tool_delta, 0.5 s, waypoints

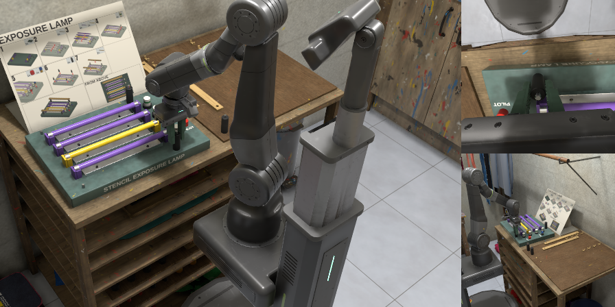R -101 1055 1282, 0 100 0, -78 0 -63, 22. Base. Camera 1135, 3 65 76, 100 -5 0

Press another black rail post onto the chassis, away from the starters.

R499500479500500500510 B500500500
